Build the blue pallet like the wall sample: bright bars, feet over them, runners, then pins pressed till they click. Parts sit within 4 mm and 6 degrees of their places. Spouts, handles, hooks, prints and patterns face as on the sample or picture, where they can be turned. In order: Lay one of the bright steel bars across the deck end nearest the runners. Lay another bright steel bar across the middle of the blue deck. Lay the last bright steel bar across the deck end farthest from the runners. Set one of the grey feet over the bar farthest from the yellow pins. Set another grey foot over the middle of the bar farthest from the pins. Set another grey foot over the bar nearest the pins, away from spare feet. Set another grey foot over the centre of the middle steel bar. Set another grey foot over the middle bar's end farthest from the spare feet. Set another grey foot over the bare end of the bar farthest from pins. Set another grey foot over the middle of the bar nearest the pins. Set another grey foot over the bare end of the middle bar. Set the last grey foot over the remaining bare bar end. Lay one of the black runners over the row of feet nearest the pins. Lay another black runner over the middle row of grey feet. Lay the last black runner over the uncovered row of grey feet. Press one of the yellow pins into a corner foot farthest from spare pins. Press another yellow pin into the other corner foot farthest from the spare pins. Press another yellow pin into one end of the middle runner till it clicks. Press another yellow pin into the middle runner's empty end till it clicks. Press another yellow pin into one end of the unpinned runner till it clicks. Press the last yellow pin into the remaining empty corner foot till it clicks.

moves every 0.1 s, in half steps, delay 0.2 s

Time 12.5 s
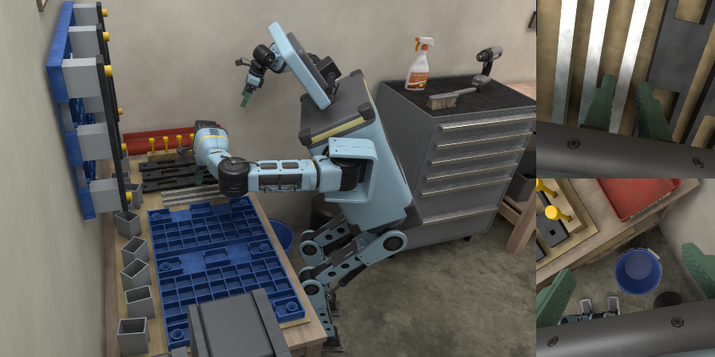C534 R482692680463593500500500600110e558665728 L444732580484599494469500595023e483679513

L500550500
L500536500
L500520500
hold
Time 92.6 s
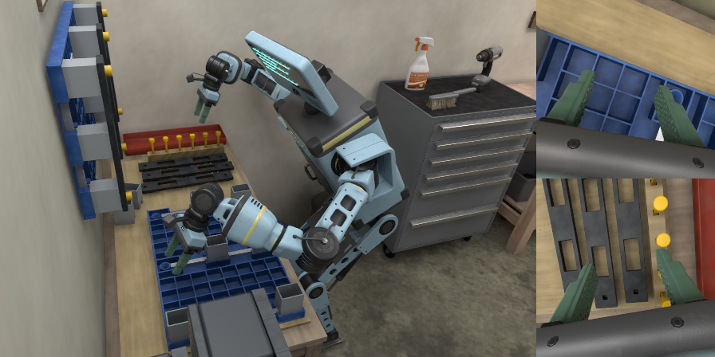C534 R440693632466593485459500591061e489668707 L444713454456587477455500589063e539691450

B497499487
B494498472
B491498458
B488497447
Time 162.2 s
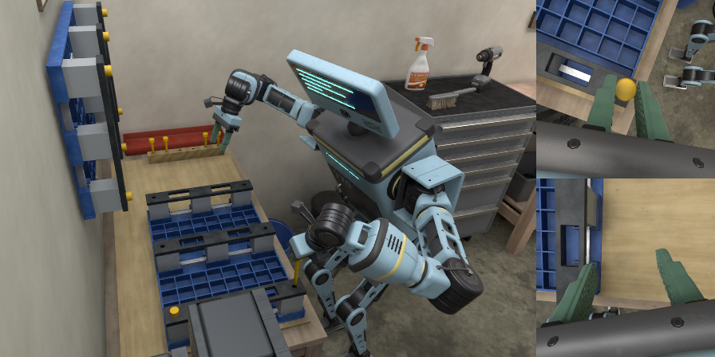C534 R463693579469593479445500583061e500667660 L527692443476586544588500548020e609677409

hold
hold
hold
hold
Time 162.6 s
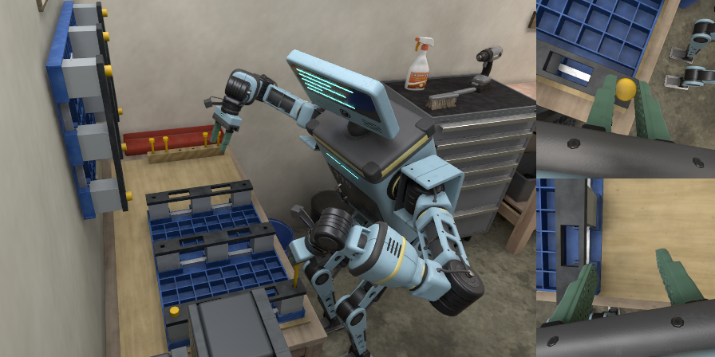C534 R463693579469593479445500583061e500667660 L527694443475586544588501548020e610678409

hold
L499500503
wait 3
L502522499
L502548499
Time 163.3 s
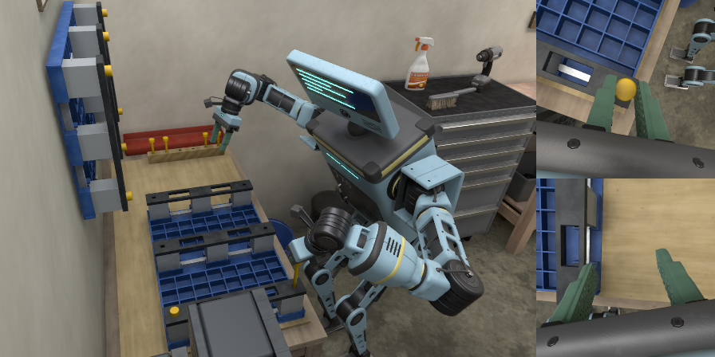C534 R463693579469593479445500583061e500667660 L527694443476587544588501548020e610678409

L501562497
L501562497
L499556498
L500548500
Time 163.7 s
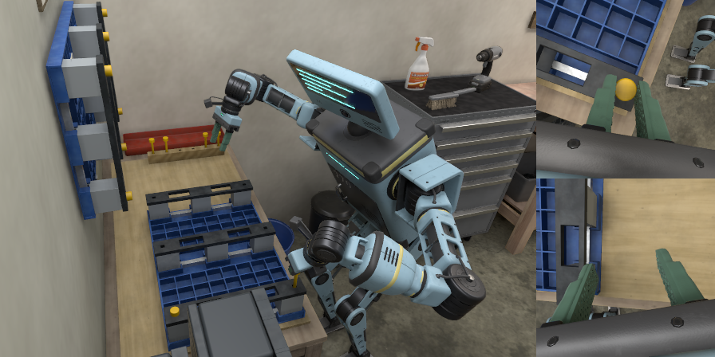C534 R463693579469593479445500583061e500667660 L527705443476586544588500548020e612681409

L500540500e507506500
L500534500
L503532501499500496500
L503538501
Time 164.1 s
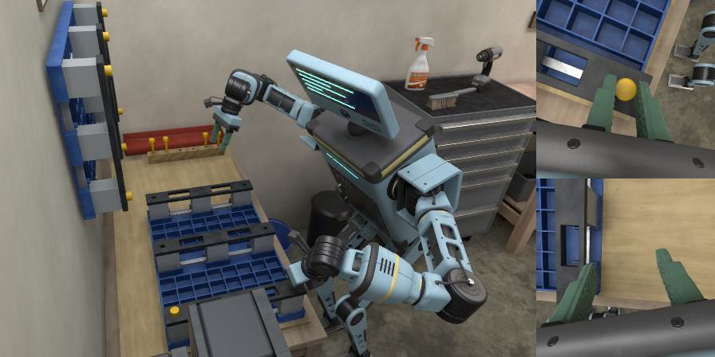C534 R463693579469593479445500583061e500667660 L526714443475586544588501548020e614685409

L506548501499502491500
L507554500499502488500
L507552500
hold
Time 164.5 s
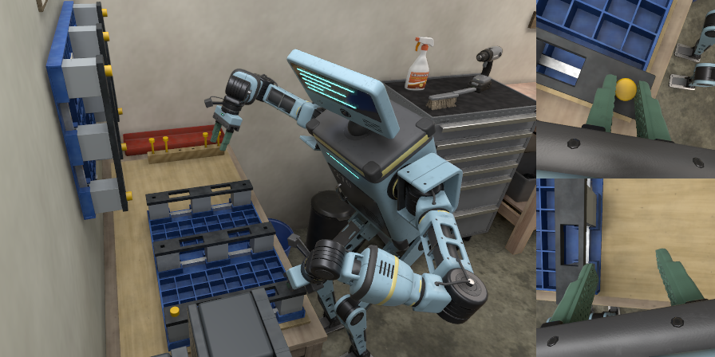C534 R464692579469593479445500583061e500667660 L526716443475586544588501547020e615685409

hold
L504524499497500492500
L503500501498500497500
L501496502499500498500
L502494499
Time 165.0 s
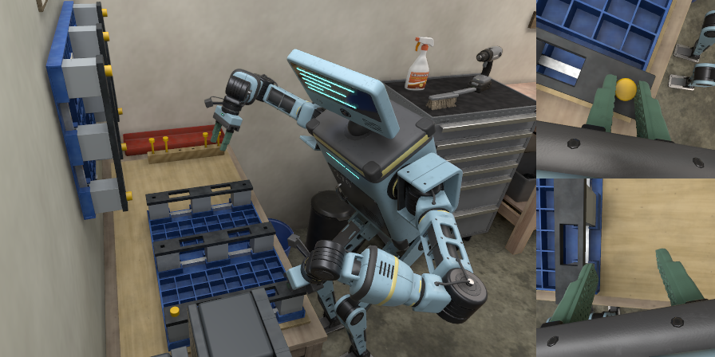C534 R464693580469593479445500583061e500668661 L526716443475586544588501547020e615686409

L502494499
hold
R500500500500500500475 L502494499500500500513
L501498502
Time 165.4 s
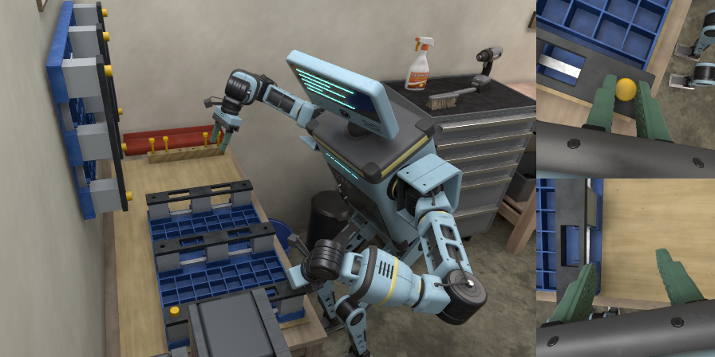C534 R463693579469593479445500583061e500668660 L526716443476586544588501547020e615686409

L501502502
hold
R499502506500498500500 L500500500500498500500
R497508536502488499500 L503484498500492500500
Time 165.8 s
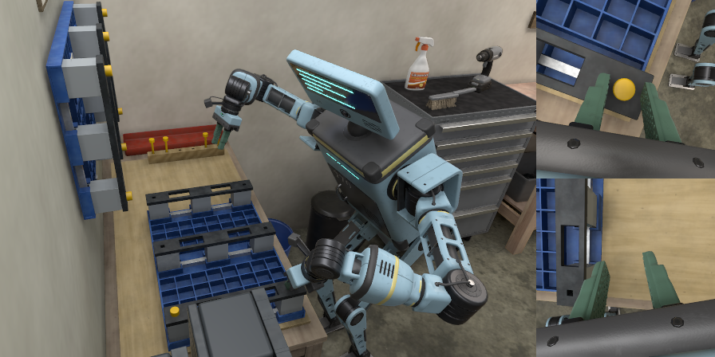C534 R463692579469593479445500583036e500667660 L527716443475586544588501547033e615686409

R495516568502478496500 L507466493499482498500
R493522591504472495500 L511464491496472498500
R490524600506470494500 L513472487496466498500
R490524603506468494500 L515476483498462497500
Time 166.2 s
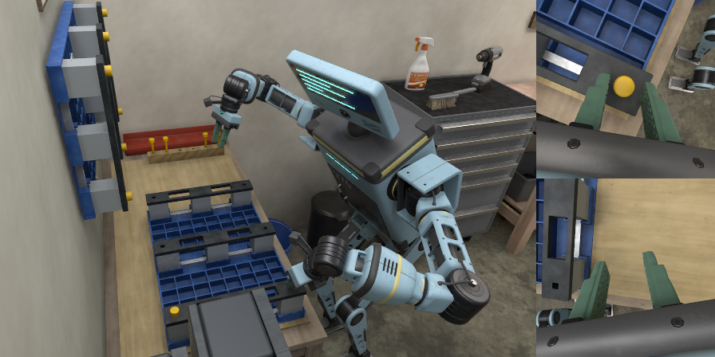C534 R463694586472593478438500578036e505670666 L527713442473587542585501553033e616684409

R491524602507466496500 L515478483498462497500
R491526605505466497500 L515478483498464497500
R491526605505468497500 L515478483499464498500
R491526605508466497500e538514518 L516478484498462497500e527484501
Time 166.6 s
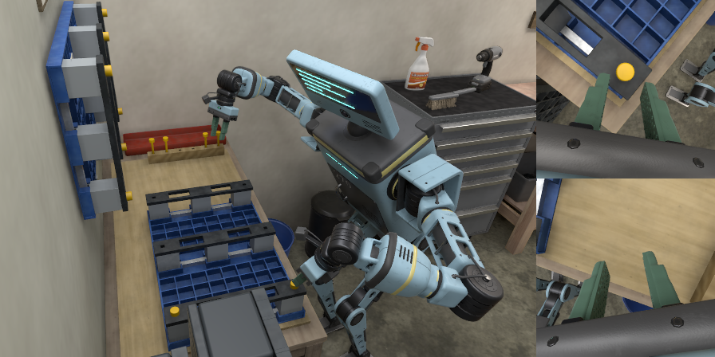C534 R461700609481595476421500561036e519675676 L530707439465588531567500575033e622681409

R491526605508466497500e528514513 L516480484498462497500e523482502
R488528602508468497500 L515480483498462497500
R490528596508470497500 L517482482499464496500
R491528580506474498500 L518482483499464496500
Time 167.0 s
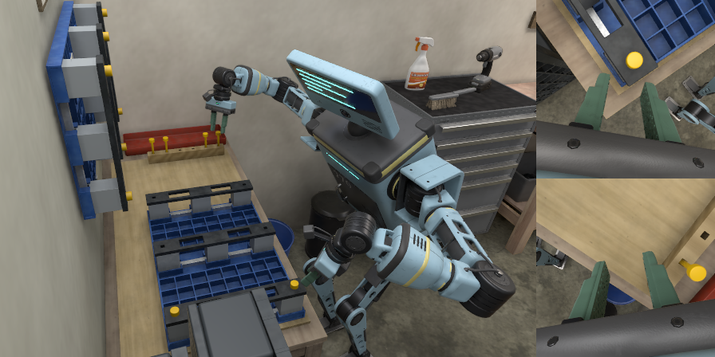C534 R459705632490597476408500540036e528678680 L534702435459589519543501590033e628678409

R495524561506480501500 L518482483499462496500
R496514534 L518480483499462496500
R498504511 L518482483499464496500
R500500500500498500500 L518482483499464496500
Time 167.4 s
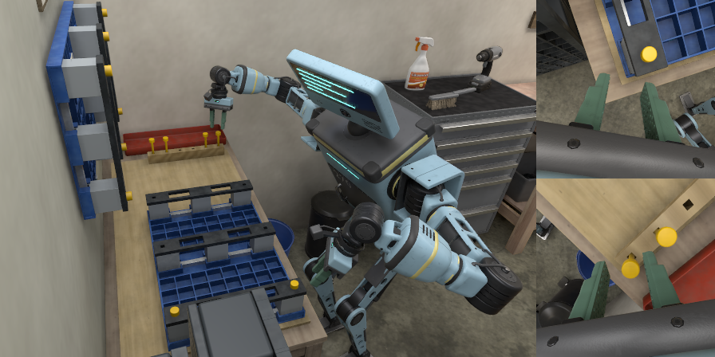C534 R457711649496598479403501523036e531678682 L537698432458590508520500598033e630676410

L519482485501462497500
L519484485501462497500
L519486485499464496500
L517490486501466497500
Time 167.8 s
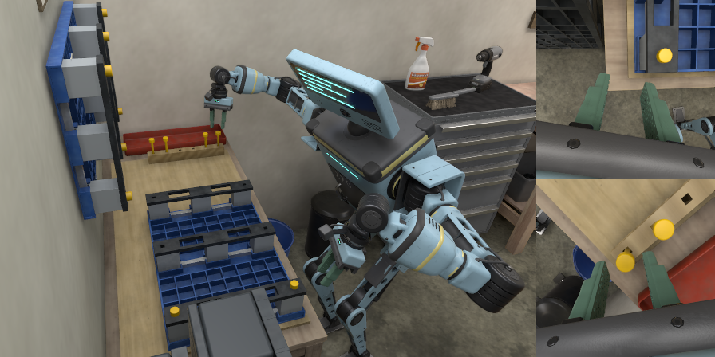C534 R457712651496598479402500520036e531678682 L542694428460592495487500599033e631674410

L514494488501470497500
L509496492501484497500
hold
L500500500500500500500
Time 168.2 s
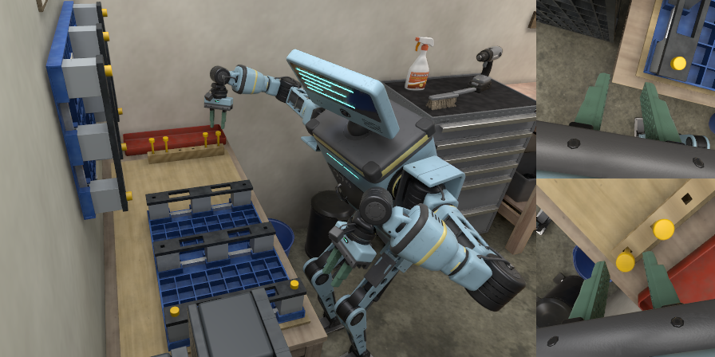C534 R457712651496598479402500520036e531678682 L546691425465592486462500593033e631673410

hold
R500504500
R503518501502500499500
R507534503
R504536502
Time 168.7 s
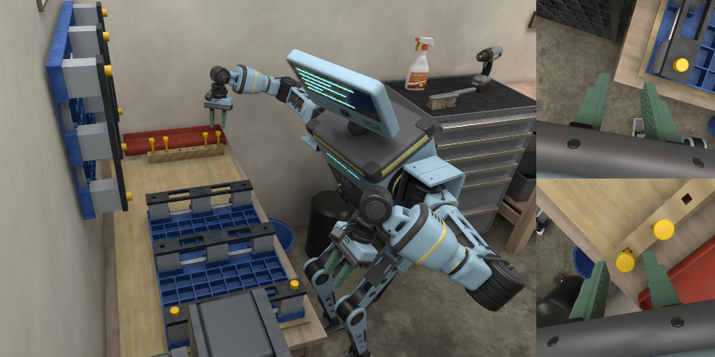C534 R457712651496598479402500520036e531678682 L546691425466593485461500592033e631673410

R501528502
R500516500
hold
hold
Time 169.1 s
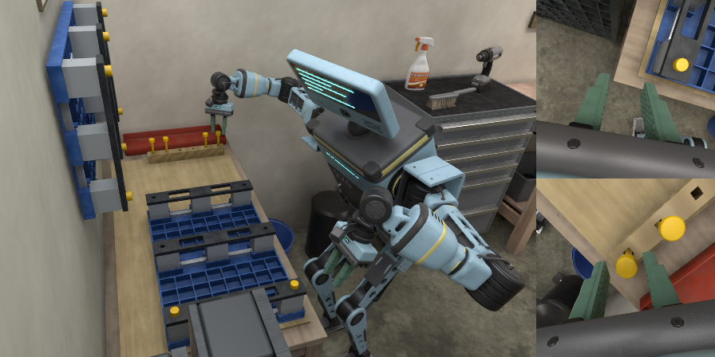C534 R458718652496598480402500520036e533678682 L546691425466593485461500592033e631673410

hold
R500498500500502500464
hold
R500500500500500500500
hold
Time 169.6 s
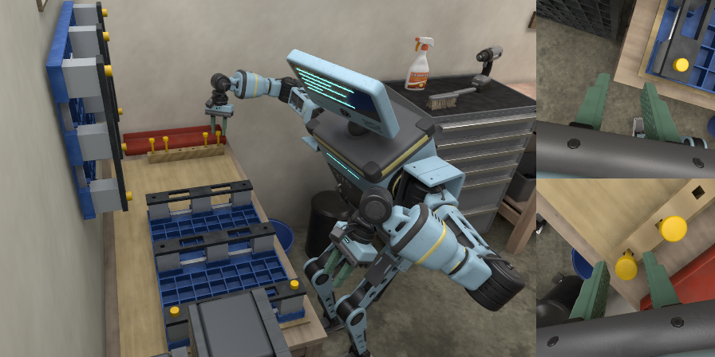C534 R458719652496598480402500520029e533678682 L546691425466593485461500592033e631673410

R500480500e493504500
R500444500e487504494
R491422489
R476418468
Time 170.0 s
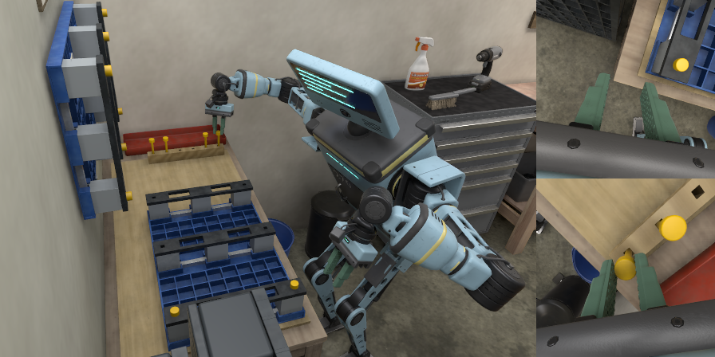C534 R458718652496598480402500520020e533678682 L546691425466593485461500592033e631673410

R471430442
R480446417
R494460401
R505468396
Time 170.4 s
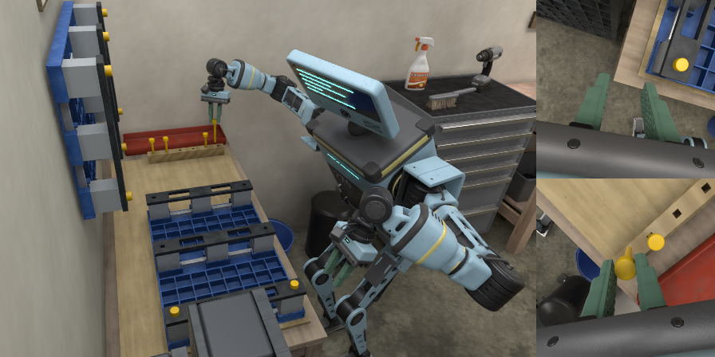C534 R454703647496598480402500520020e524676679 L546691425466593485461500592033e631673410

R511476394
R515480393
R520484393
R523484393
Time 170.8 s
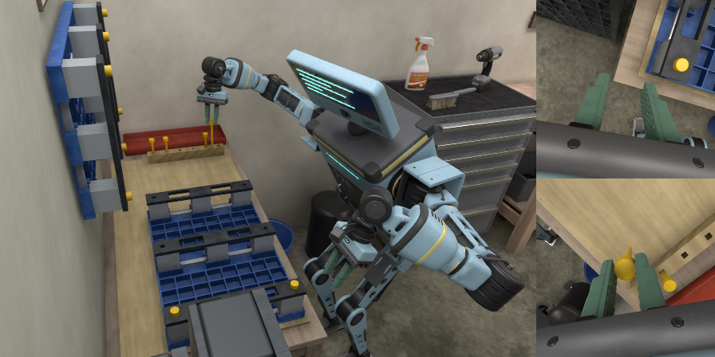C534 R453694626496598480402500520020e513673673 L546691425466593485461500592033e631673410

R525486394e457480461
R528490395e457478457
R531490395e456478452
R531492395e454480446
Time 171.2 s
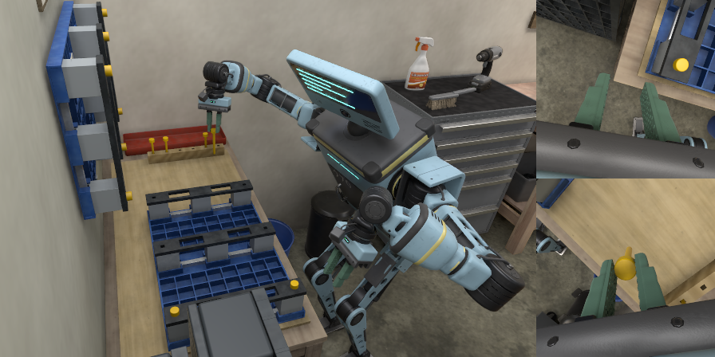C534 R458690599496598480402500521020e504670665 L546691425466593485461500592033e631673410

R532492397e456478441 Le504494502
R534496396e456476433
R535496397
R538496398
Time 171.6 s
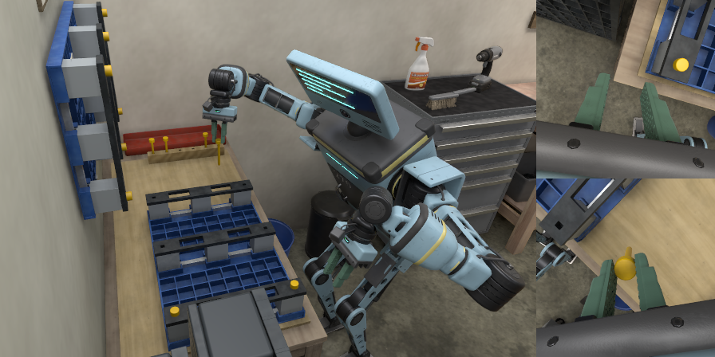C534 R465688576496598480402500520020e494665653 L546691425466593485461500592033e631673410

R539496400
R539498400
R542500397e474474411
R544500401
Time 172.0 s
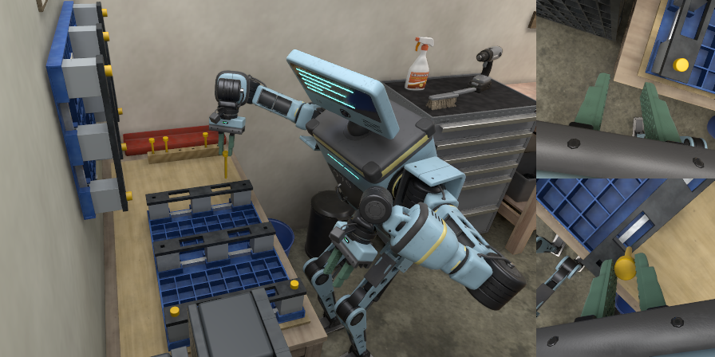C534 R474687554496598480402500520020e485660636 L546691425466593485461500592033e631672410

R545500402
R548502403
R551504403
R555506406e504480408
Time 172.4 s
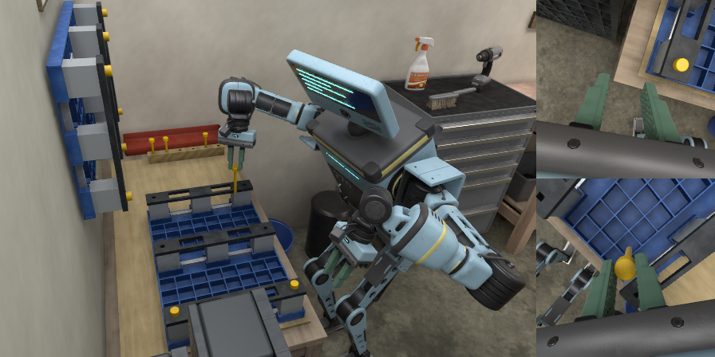C534 R483688531496598480402500520020e480655616 L546691425466593485461500592033e631672410

R559508412
R564510419
R564512438
R564516462
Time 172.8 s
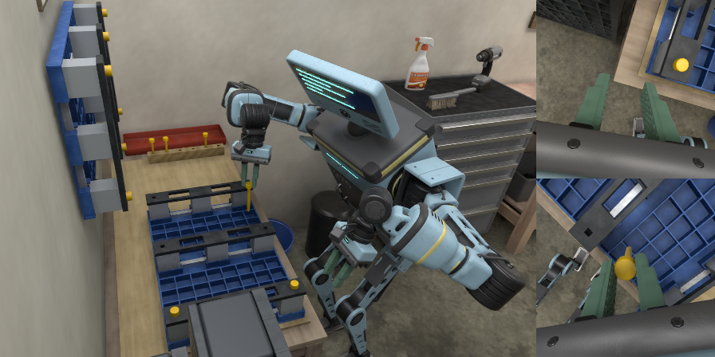C534 R494689513496598480402500520020e480651595 L546691425466593485461500592033e631672410

R548512482
R523506494
hold
hold
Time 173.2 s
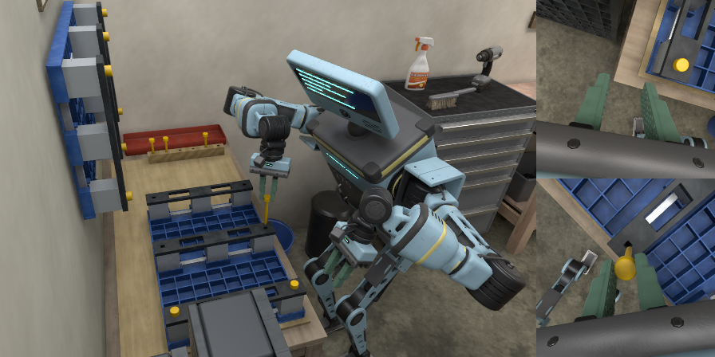C534 R508692501495598480402500520020e483650583 L546691425466593485461500592033e631672410

hold
hold
R496500498
R492502496501500497500
R492510496
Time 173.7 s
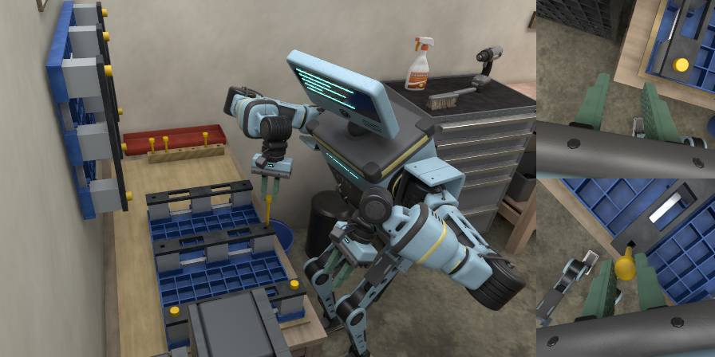C534 R509692501496598480402500520020e483651583 L546691425466593485461500592033e631672410

R496516498
R500518500
R501516502
R500510500
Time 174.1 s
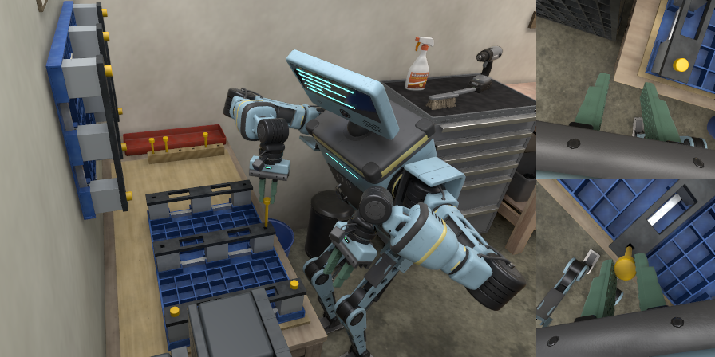C534 R507693500497598480402501520020e482652583 L546691425466593485461500592033e631672410

R500504500
hold
hold
R500524500
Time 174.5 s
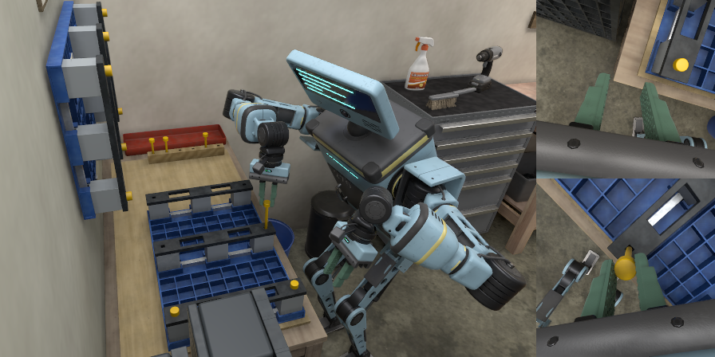C534 R508696500497598480402501520020e482653583 L546691425466593485461500592033e631672410

R500548500
R500560500
R500560500
R500556500e496520501
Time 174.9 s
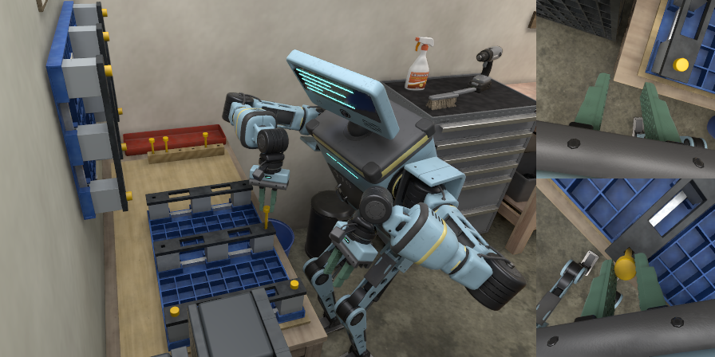C534 R508701500497598480402501520020e481656583 L546691425466593485461500592033e631672410

R498550501
R498540501
R500534500
R499532503
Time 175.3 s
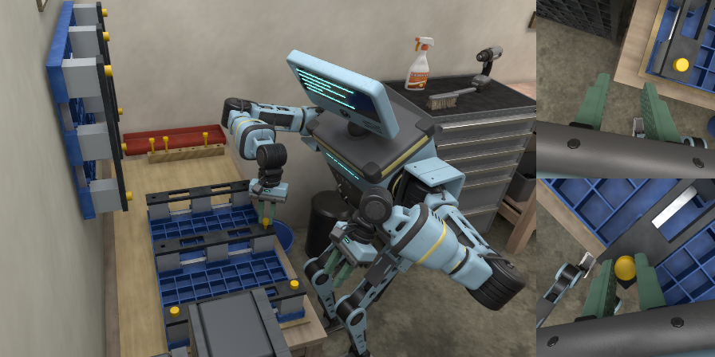C534 R508715500497598480402501520020e480661583 L546691425466593485461500592033e631673410

R501534504504500499500
R500540507509500499500
R501546509
R499548510
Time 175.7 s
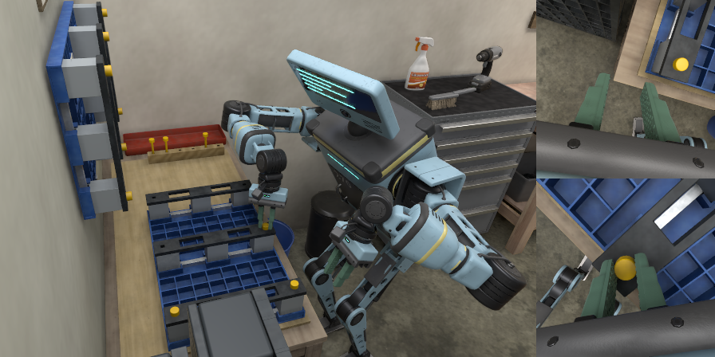C534 R508718500497598479402501520020e480664583 L546691425465593485461500592033e631672410

R501550509511500498500
hold
hold
R501522504505500497500
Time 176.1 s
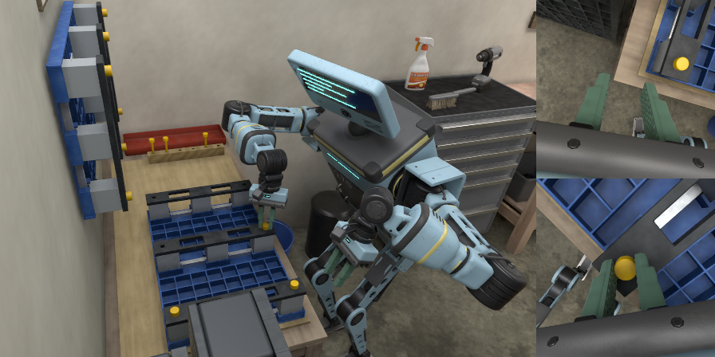C534 R508718500496598480402500520020e480664583 L546691425465593485461500592033e631672410

R500500500501502497500
R500496500
hold
hold
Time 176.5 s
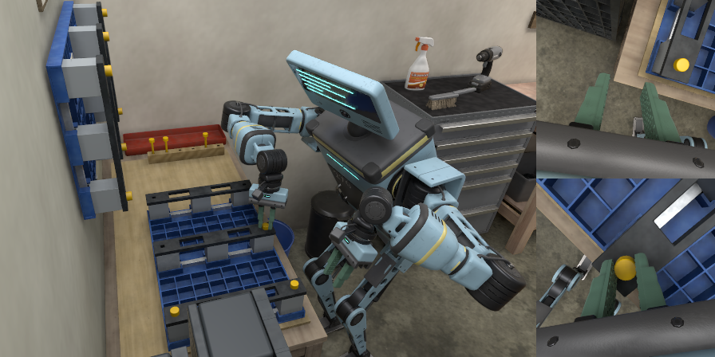C534 R508718500496598480402500520020e480664583 L546691425466593485461500592033e631673410

hold
R500498500500500500513
R500500500
hold
R500496500
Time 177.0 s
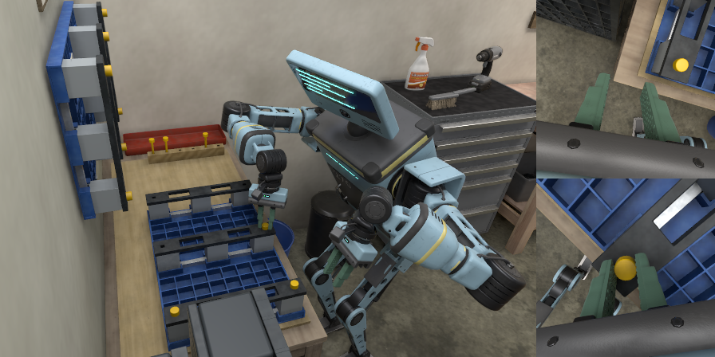C534 R508718500496598480402501521021e480664583 L546691425466593485461500592033e631672410

R497466502
R491436508500502500500
R475432534497506499500
R456446561494508502500e492474578
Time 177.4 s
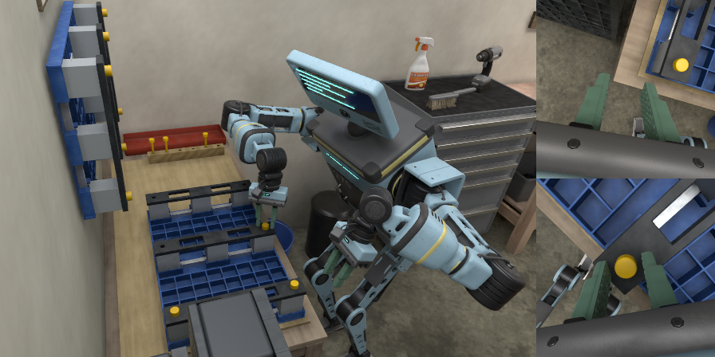C534 R507715501496598480402501521033e480663583 L546691425466593485461500592033e631673410

R440464576492510503500
R436476581492512503500
R435484582494514502500
R436490581494512502500
